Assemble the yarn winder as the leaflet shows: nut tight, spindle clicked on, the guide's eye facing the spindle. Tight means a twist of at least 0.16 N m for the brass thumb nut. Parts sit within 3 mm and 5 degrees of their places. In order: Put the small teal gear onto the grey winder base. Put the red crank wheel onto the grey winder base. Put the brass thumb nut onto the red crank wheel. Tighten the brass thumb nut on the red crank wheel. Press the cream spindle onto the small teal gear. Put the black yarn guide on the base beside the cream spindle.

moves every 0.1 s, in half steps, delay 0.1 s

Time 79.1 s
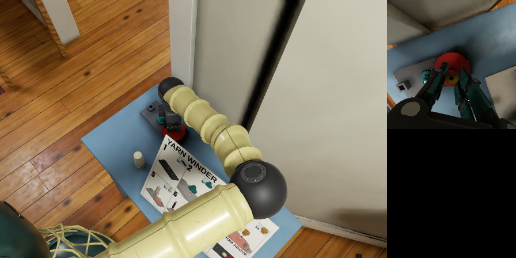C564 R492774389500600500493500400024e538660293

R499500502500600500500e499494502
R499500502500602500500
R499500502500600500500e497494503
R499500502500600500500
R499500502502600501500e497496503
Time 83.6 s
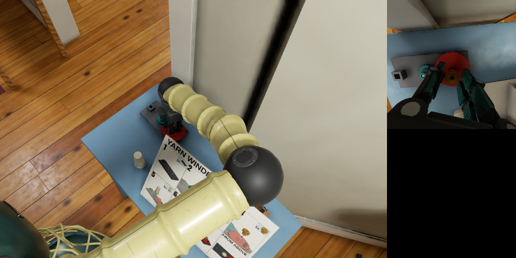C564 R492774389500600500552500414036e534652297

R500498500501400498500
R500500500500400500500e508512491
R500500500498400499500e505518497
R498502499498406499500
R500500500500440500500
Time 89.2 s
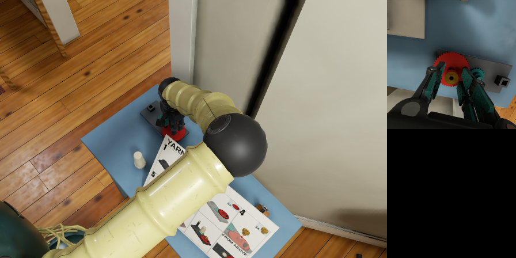C564 R492774389500600500424500565036e525637305

R499500502500394500500e521528484
R499500502500396500500
R498500499500396500500e518526484
R498500499500396500500
R500500500501396498500e516526487
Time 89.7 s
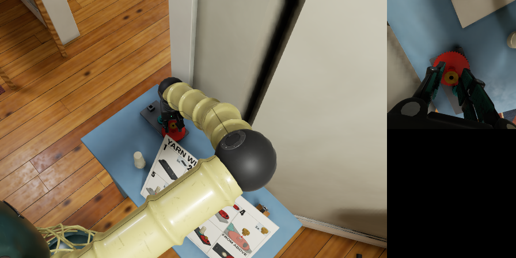C564 R492774389500600500404500473036e530644302

R500500500501396498500
R498500499500394500500e512520489
R498500499500394500500
R500500500501396498500e509520492
R500500500501394498500
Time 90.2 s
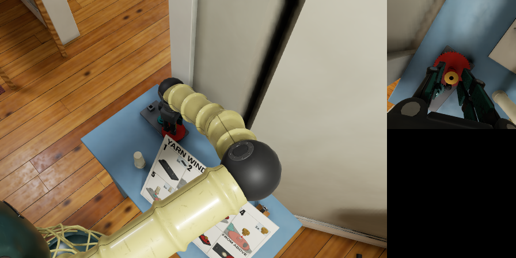C564 R492774389500600500470500405036e533649299

R500500500500394500500e509520492
R499498502500398500500
R500500500500400500500e507518495
R499500502501400498500
R500500500501410498500e505512494
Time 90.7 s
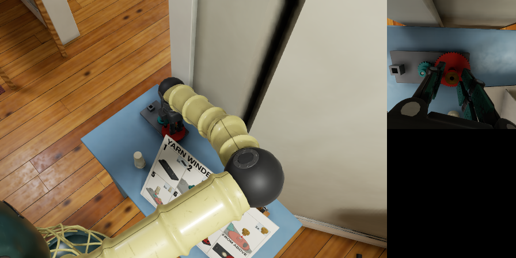C564 R492774390500600500562500421036e535653297

R498500499500446500500
hold
hold
R499500502500500500476
hold
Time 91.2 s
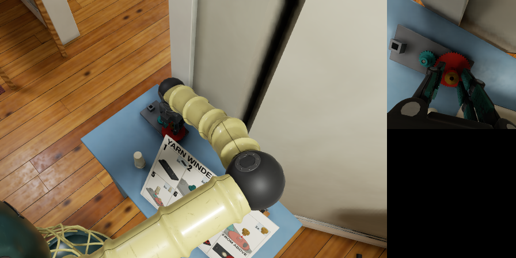C564 R492774390500600500579500438036e535654296

hold
hold
hold
hold
R497500500500544500500e472444528
R497500500500588500500e455414543
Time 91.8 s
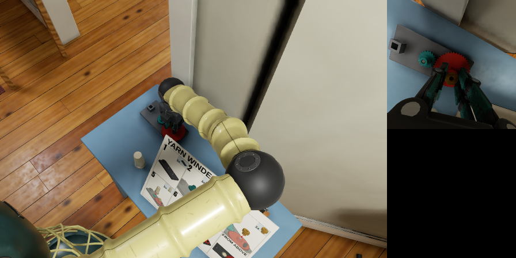C564 R492774389500600500570500429024e533649299

R497500500500604500500
R499498502498606499500e478464518
R500498500500604500500
R499498502500604500500e480476518
R499498502499604502500
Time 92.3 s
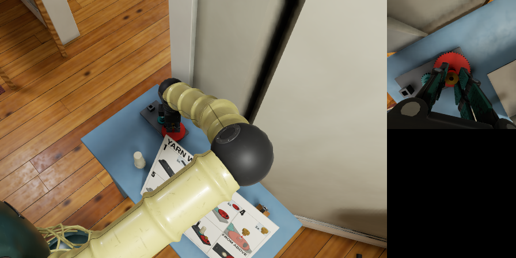C564 R492775389500600500480500402024e526638305

R499498502500606500500e478472518
R499498502500606500500
R499498502499608502500
R499498502499610502500e467468525
R499498502500610500500
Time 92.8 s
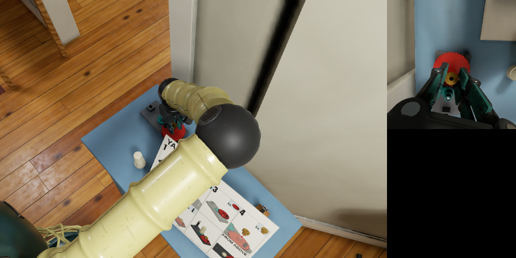C564 R492775389500600500406500465024e518630311

R499498502500608500500e460466527
R499498502500610500500
R499498502500610500500e453466529
R499498502500608500500
R499498502502608501500
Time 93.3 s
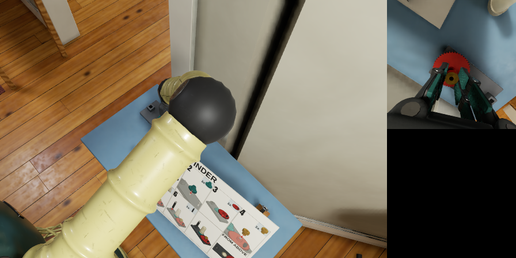C564 R492775389500600500421500562024e506621319

R500498503502610501500e444470534
R500498503500610500500
R500498503500610500500
R500498503500610500500e439478530
R502498501500610500500
